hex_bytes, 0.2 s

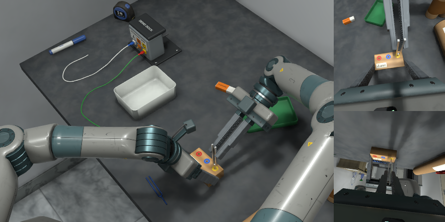R 8 1134 838, -68 50 -54, 62 1 -79, 14. L -40 1207 843, 39 87 31, 62 0 -78, 99. Camera 1233, -8 75 66, 99 11 0

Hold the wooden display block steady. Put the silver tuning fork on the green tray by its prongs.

7CE7FF7F0800800800FFF8008008008008008004D2
